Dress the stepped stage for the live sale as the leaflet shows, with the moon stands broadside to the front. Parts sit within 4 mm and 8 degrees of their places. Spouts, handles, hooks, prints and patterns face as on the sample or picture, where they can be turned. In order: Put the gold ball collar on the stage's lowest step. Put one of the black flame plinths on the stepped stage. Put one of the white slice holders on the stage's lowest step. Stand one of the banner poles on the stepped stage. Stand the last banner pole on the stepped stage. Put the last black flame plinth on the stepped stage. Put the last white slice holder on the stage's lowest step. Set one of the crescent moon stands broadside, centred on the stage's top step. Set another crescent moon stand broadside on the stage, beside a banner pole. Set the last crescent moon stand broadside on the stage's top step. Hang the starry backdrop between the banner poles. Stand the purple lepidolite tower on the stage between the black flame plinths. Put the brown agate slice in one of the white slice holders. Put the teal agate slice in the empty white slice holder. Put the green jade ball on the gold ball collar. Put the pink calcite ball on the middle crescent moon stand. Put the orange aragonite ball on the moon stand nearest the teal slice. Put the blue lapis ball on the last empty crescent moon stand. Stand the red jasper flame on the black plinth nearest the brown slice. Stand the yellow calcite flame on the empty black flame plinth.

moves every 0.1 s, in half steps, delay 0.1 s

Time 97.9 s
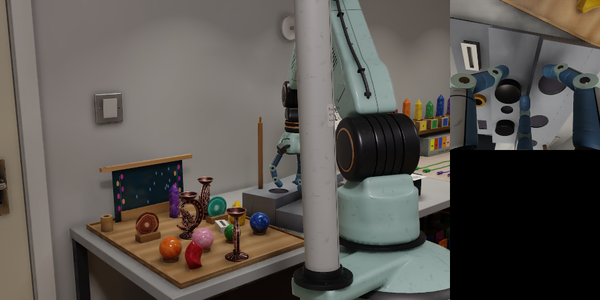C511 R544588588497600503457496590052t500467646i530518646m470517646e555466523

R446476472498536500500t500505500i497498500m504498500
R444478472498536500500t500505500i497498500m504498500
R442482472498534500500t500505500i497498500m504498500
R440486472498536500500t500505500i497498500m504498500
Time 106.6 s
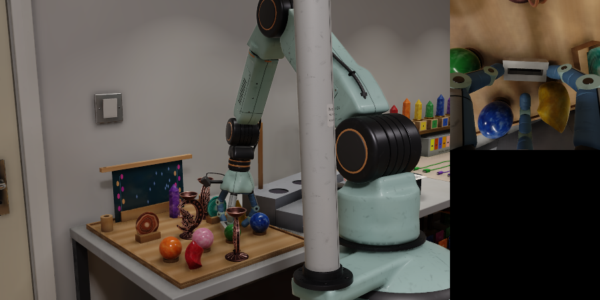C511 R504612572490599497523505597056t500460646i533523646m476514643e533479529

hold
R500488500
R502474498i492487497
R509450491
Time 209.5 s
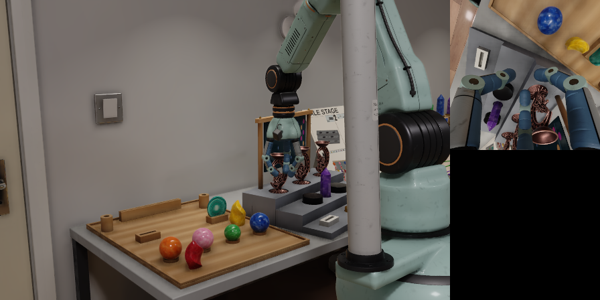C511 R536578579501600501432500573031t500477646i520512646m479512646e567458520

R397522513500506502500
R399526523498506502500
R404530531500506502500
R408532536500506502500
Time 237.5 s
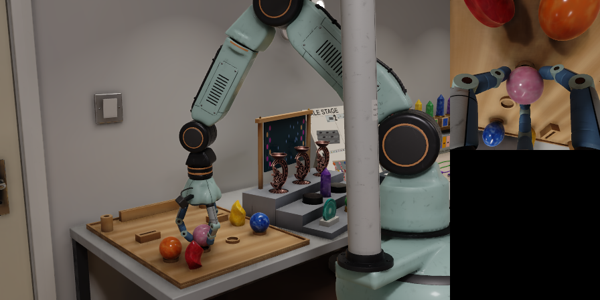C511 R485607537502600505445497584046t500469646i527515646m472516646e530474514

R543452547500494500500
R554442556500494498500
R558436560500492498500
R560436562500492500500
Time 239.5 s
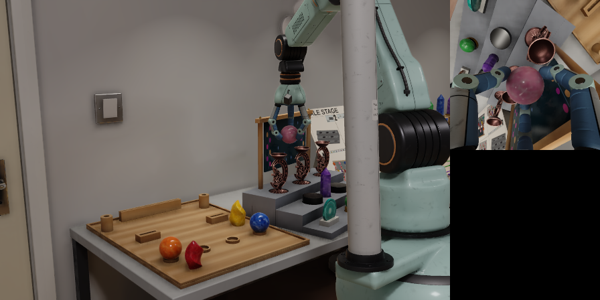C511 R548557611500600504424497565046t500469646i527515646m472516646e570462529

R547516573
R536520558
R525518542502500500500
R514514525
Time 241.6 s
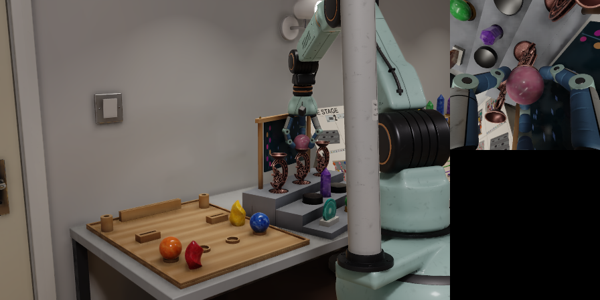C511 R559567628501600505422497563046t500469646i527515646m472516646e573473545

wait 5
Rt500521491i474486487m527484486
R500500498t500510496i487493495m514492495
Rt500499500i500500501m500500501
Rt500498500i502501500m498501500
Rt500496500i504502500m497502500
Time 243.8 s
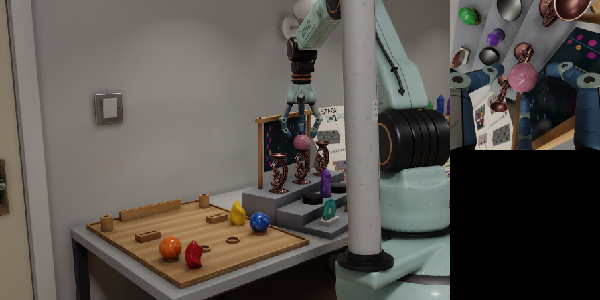C511 R556556622501600506423497563067t500459646i536521646m464521646e572466536

R444486414
R440498412
R436510414498496500500
R436518416498488502500
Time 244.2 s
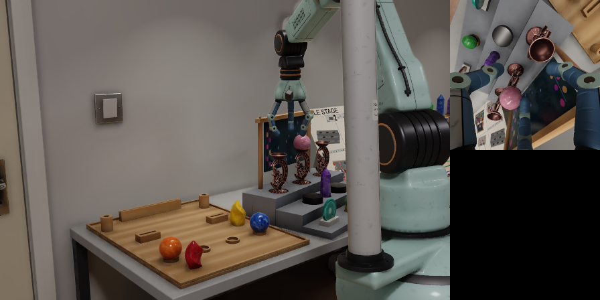C511 R545554606501600506422497563067t500459646i536521646m464521646e571460525

R434524418498482502500
R434530422496478502500
R435534426496476502500
R433538426496474502500
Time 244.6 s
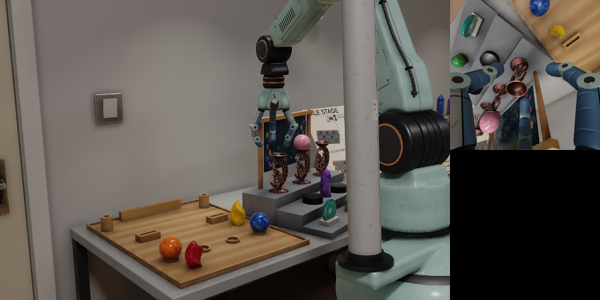C511 R529560586500600505414497551067t500459646i536521646m464521646e567457516

R433542428496474502500
R433544430498476502500
R433544430498476502500
R431544431496474502500
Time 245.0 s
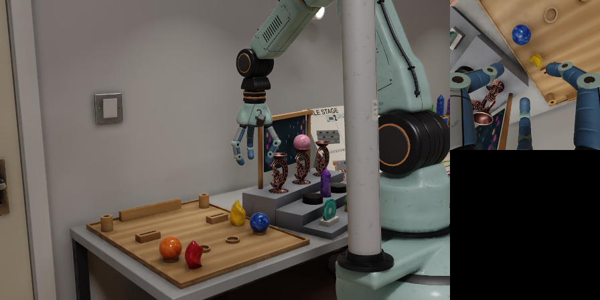C511 R516568572498600503407497536067t500459646i536521646m464521646e563457514

R431544433496474500500
R431546433496476500500
R431546433496476502500
R431544433496476502500
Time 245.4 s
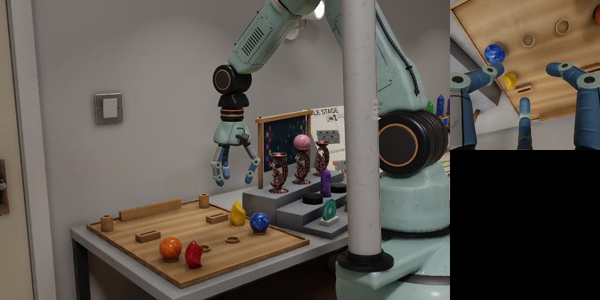C511 R501578557498600501402498518067t500459646i536521646m464521646e554460514

R429542433498476502500
R429542433498476502500
R429542433496474502500
R431540435496474500500
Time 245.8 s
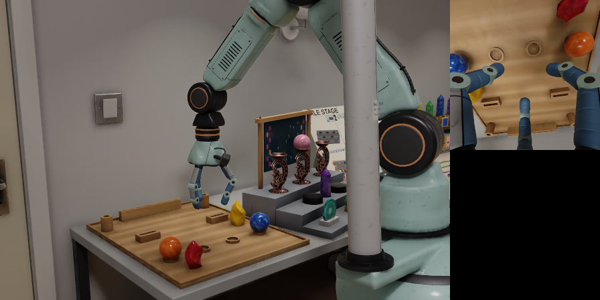C511 R484589540498600498400498497067t500459646i536521646m464521646e539467512

R431538437498476500500
R436536438498478500500
R451526451498484502500
R468518468
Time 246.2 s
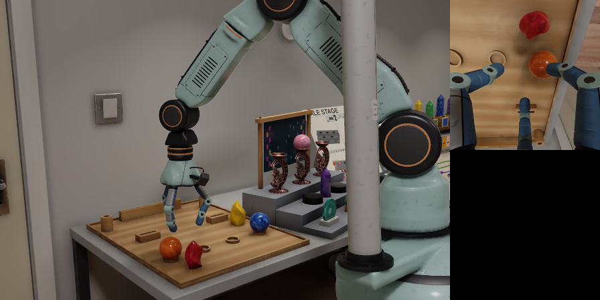C511 R469597526499600497402498479067t500459646i536521646m464521646e528474509

R485510485
R494504496498500500500
R500500500
hold
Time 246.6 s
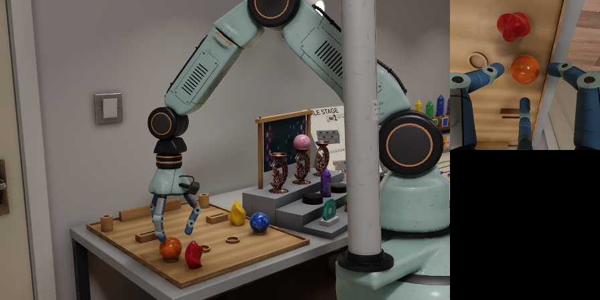C511 R466599523498600496403497478067t500459646i536521646m464521646e526475508

hold
R500504500
R500508500
R500518500
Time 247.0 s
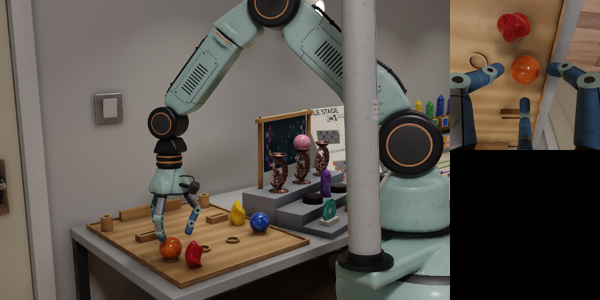C511 R466599523498600496403497478067t500459646i536521646m464521646e526476508

R502528500
R502534498
R500534498
R500528498
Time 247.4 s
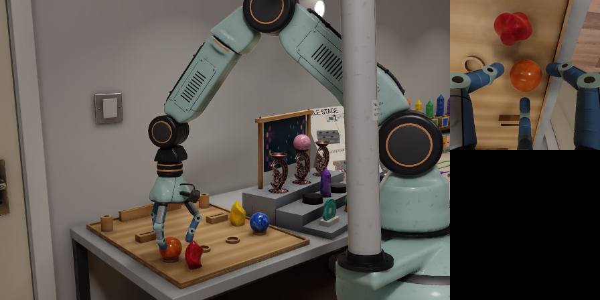C511 R466605523498600495403497478067t500459646i536521646m464521646e523478509

R500520500
R500510500
R500504500
Ri499499500m501500500
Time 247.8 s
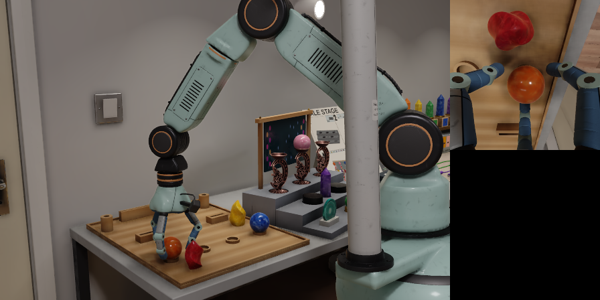C511 R466609523498600495403497478067t500459646i536521646m464521646e521481510

Rt500504500i496498500m504498500
hold
Rt500504500i496498500m504498500
Rt500504500i496498500m504498500
Rt500504500i496497500m504498500
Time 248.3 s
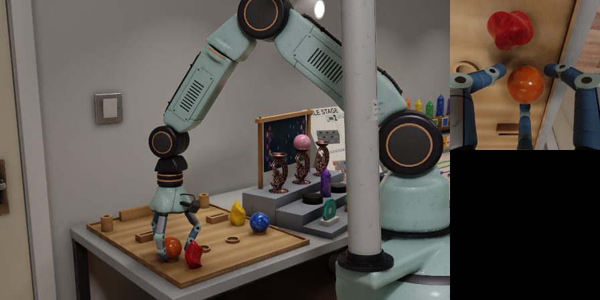C511 R466609523498600495403497478060t500462646i533519646m467519646e521481510

Rt500504500m504498500
Rt500504500i496498500m504498500
Rt500504500i501500500m500499500
Rt500504500i501500500m499500500
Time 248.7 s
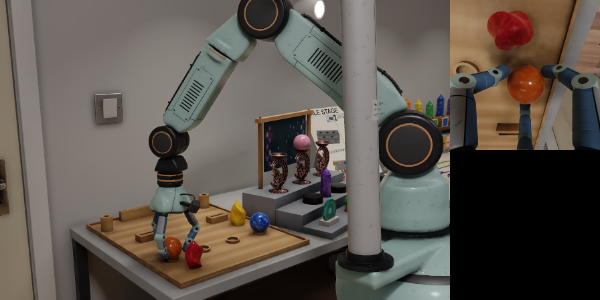C511 R466609523498600495403497478051t500467646i529517647m471517647e521481510

Rt500504499i494496498m507496498
Rt500512496i482490494m519490493
Rt500520492i472484487m528484486
Rt500522491i471484486m529483485
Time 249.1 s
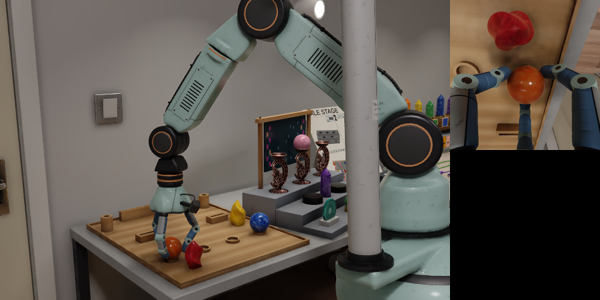C511 R466609523498600495403497478048t500469646i528516646m472516646e521481510

Rt500521491i472485486m528484486
R500498500
hold
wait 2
R500490500
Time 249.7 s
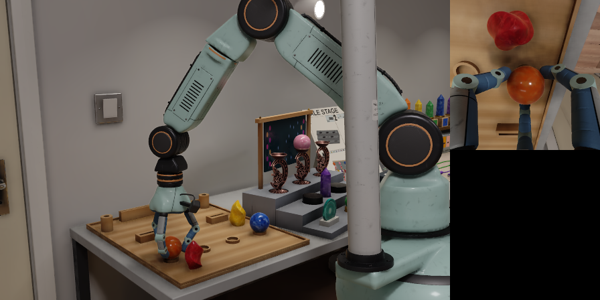C511 R466609523498600495403497478046t500470646i528516646m472516646e521481510

R504480504
R517476519
R531472536498502502500
R546464553498506502500
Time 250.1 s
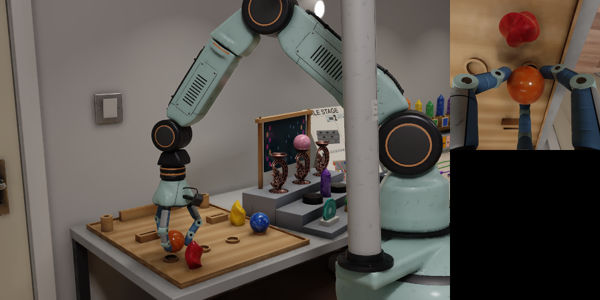C511 R470604527498600495402496478046t500470646i528516646m472516646e526477511

R556458562500512500500
R563454568500520498500
R563452566500526498500
R563450566500528498500
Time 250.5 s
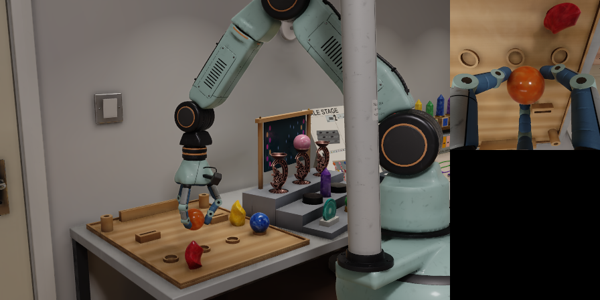C511 R481596539497600495401496489046t500470646i528516646m472516646e534471515

R563450564502528498500
R563450564502530498500
R563448564500530500500
R562448562500528500500
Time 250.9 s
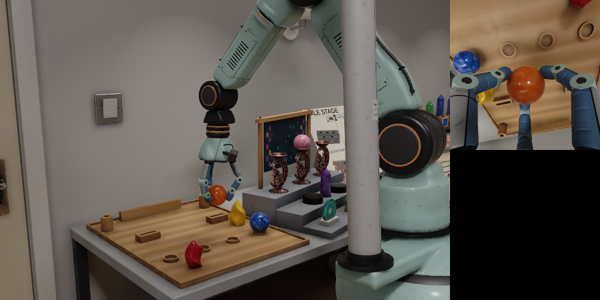C511 R495585553496600496401497511046t500470646i528516646m472516646e546465517

R565446564500528498500
R565448564500528498500
R563450566500528498500
R563454568502528498500
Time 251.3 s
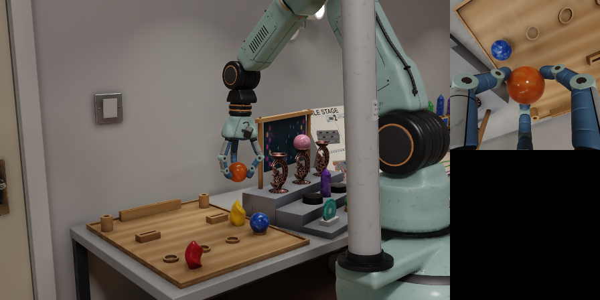C511 R509574567495600496405497532046t500470646i528516646m472516646e557460517

R563458570502528498500
R563466572500528498500
R563472576500528500500
R564478578502524500500
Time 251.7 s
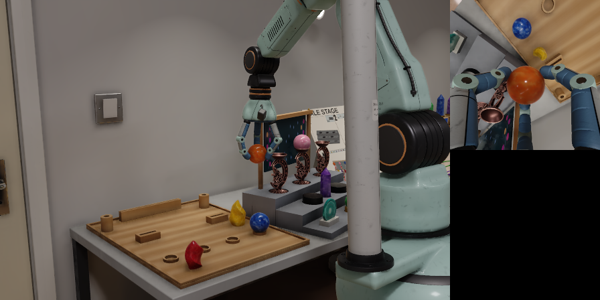C511 R523565583495600497414497552046t500470646i528516646m472516646e564459520

R562482578502518498500
R551490569500510498500
R540496557
R529502540
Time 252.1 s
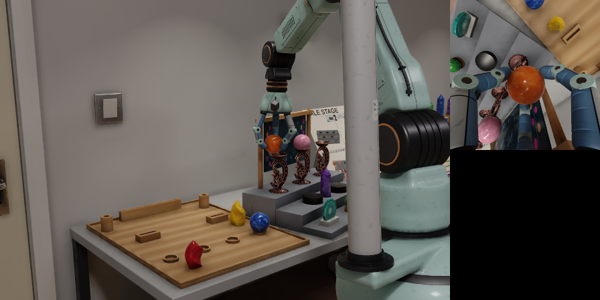C511 R535562598495600497421498561046t500470646i528516646m472516646e567461527

R520504525502500500500i472486486
R509502511
hold
hold
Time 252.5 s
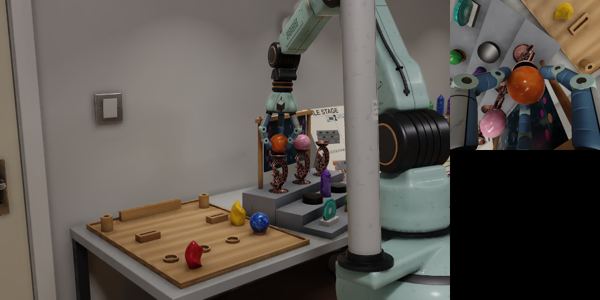C511 R539563603495600498421497561046t500470646i528516646m472516646e568463530

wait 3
R500502500
R500504500
R500506500
R500508500
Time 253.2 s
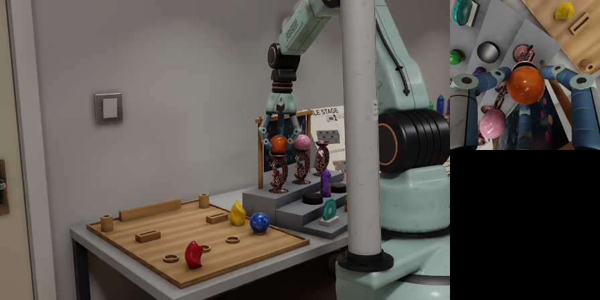C511 R539563603495600498421497561046t500470646i528516646m472516646e568463531

R500510500
R500510500
R500508500
R500508500
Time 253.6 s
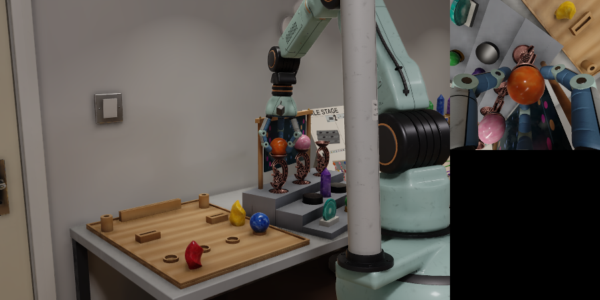C511 R539566603495600498421497561046t500470646i528516646m472516646e568464531

R500508500
R500508500
hold
R500498500
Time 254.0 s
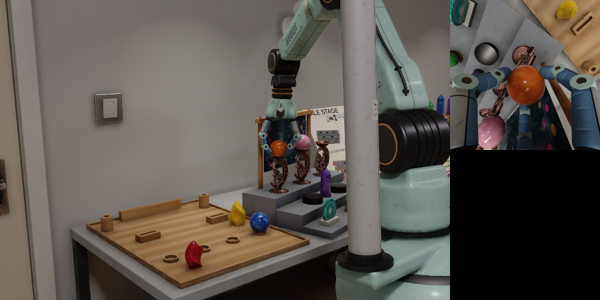C511 R539567603495600498421497561046t500470646i527516646m472516646e567464532

hold
R500500500
Rm528485486
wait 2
Rt500517494i477488490m523488490
Rt500506498i491495497m509495497
Rt500499500i501500500m499500500
Rt500497500i502501500m498501500
Rt500495500i504502500m496502500
Rt500489500i508505500m492505500
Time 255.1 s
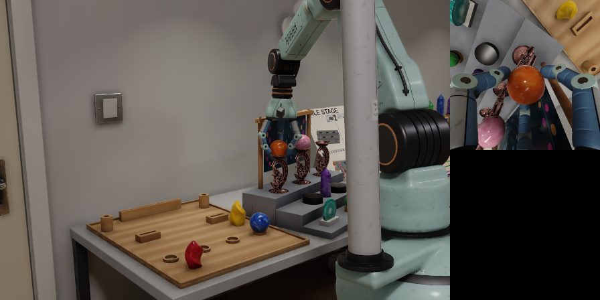C511 R539567603495600498421497561051t500468646i529517646m470517646e567464532

Ri508505500m492505500
Ri505503500m495503500
Rt500498501
hold
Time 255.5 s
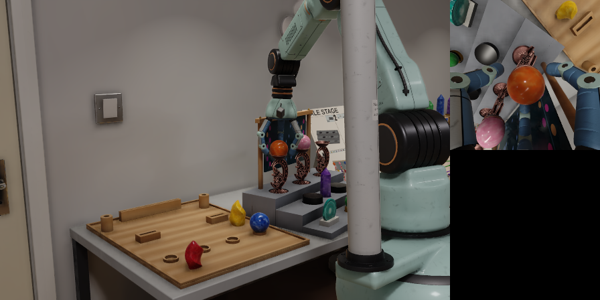C511 R539567603495600498421497561069t500458646i537521646m463521646e567464532

hold
R500490500
R500478500
R502466500
R500460498t500501500
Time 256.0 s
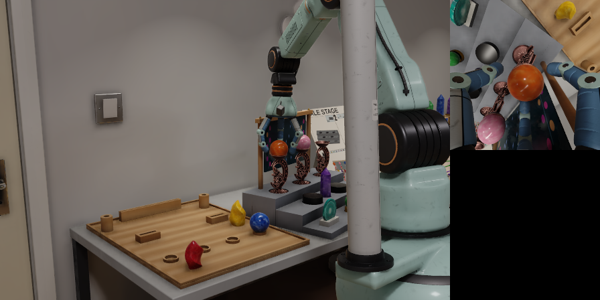C511 R539565603495600498421497561069t500458647i537521646m463521646e568464531

R489464487i499500501m501500501
R476470470
R464478450502502498500
R455486435
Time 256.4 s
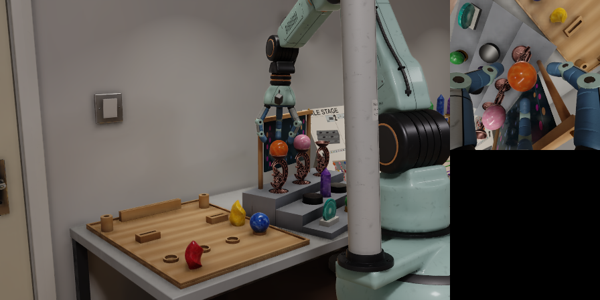C511 R535556599495600499421497561068t500458647i536521647m463521647e568460524

R457508431502502498500
R461530433502502498500
R470554438502502498500
R476574444502502498500
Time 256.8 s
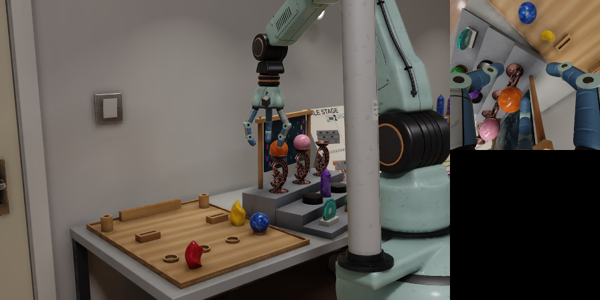C511 R527560584497600501422497563068t500458647i536521647m464521647e566457517

R482584449502502498500
R487588453504502498500
R489590457
R491588461502502500500
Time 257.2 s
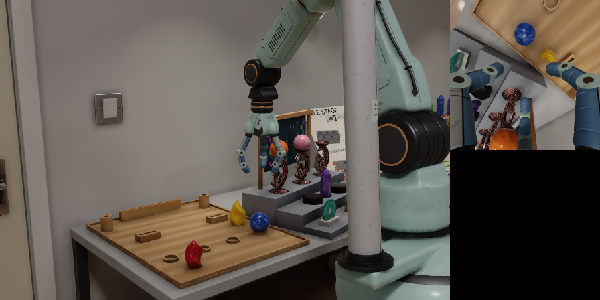C511 R523576574499600503423498564068t500458647i536521647m464521647e563459518

R493584462504502498500
R494574466504502498500
R494554474
R497532486
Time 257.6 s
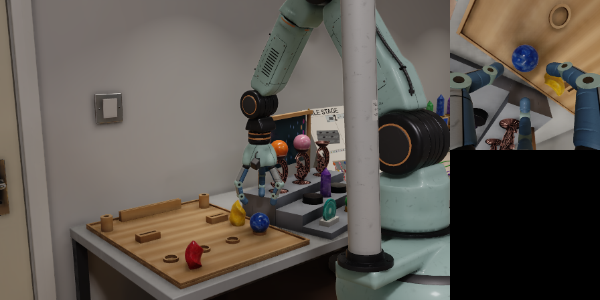C511 R521595566501600505424497565068t500458647i536521647m464521647e555463523

R500516494
hold
hold
R500504500
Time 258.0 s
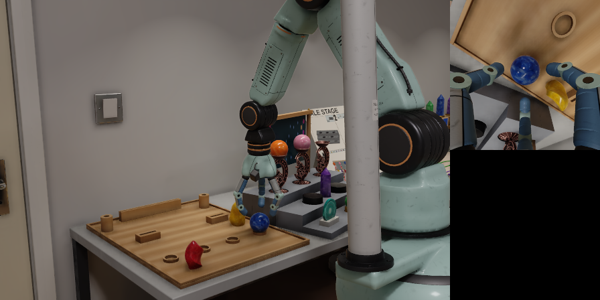C511 R521599564501600506424497565068t500458647i536521647m464521647e553465524

R500512500
R500522500
R500530502
R500534502
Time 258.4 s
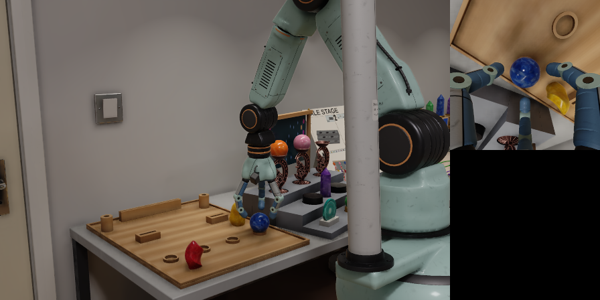C511 R521603564501600505424497565068t500458647i536521647m464521647e551467527

R500534502
R500526502
R500516500
hold
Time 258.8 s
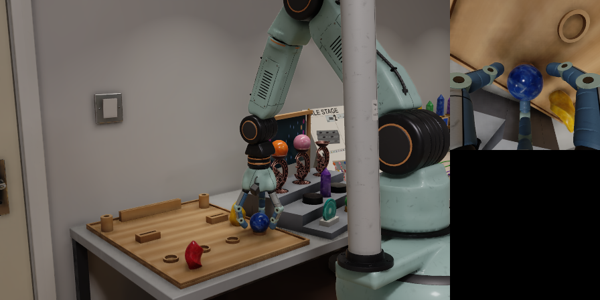C511 R521609565501600505424497565068t500458647i536521647m464521647e548470530

R500502500
Rt500505500i495497500m505497500
hold
Rt500505500i495497500
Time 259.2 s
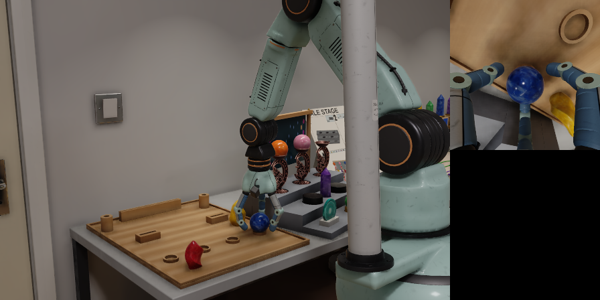C511 R521610565501600506424497565066t500459647i535521647m464521647e548471530

Rt500506500i495497500m505497500
Rt500506500i495496500m505497500
Rt500506500i495497500m505497500
Rt500506500i495497500m501499500
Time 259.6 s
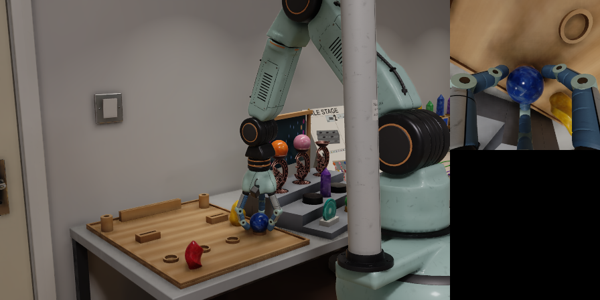C511 R521610565501600506424497565051t500467647i529517647m471517647e548471530

Rt500506498i493496497m507495497
Rt500514495i482489492m519489492
Rt500522490i473484485m529483485
Rt500523490i471483485m530483485
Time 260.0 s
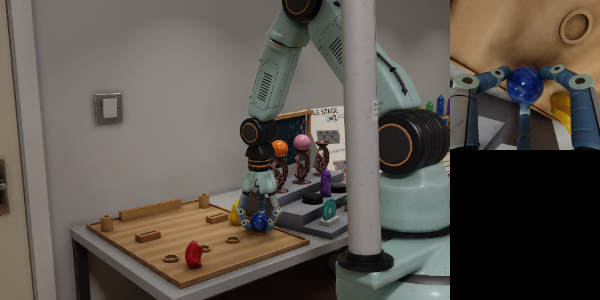C511 R521610565501600506424497565047t500469647i527516647m472516646e548471530

hold
hold
R500490500
R504478502
R516464505
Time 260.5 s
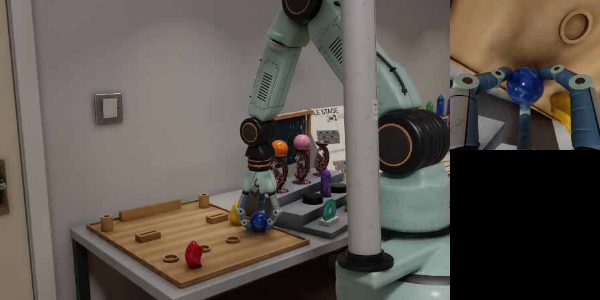C511 R521608565501600506424497565046t500470646i526516646m472516646e549469529

R531452512
R546440521
R558432528500498500500
R564430534
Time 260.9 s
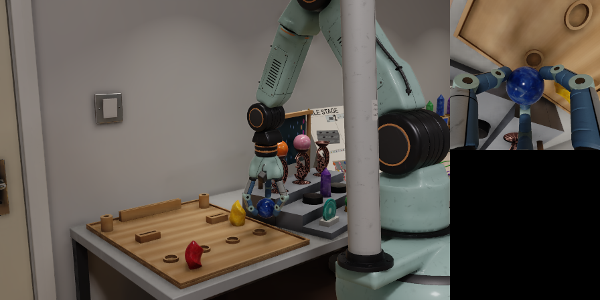C511 R529597568500600506424497565046t500470646i527516646m472516646e559462524

R565430538
R565432544
R565438548502498500500
R566442554
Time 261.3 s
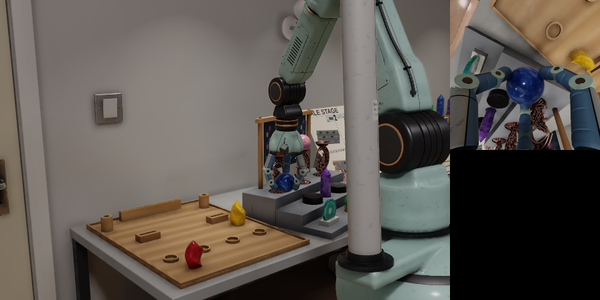C511 R543582577500600506423496564046t500470646i526516646m472516646e570457518

R564444558
R562448562500498498500
R561450566
R559456572
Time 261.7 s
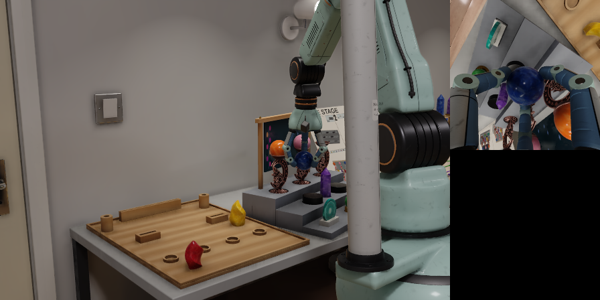C511 R556571588499600506422496563046t500470646i526516646m473516646e575456518

R557460576
R554468580500498498500
R550472587
R544478591
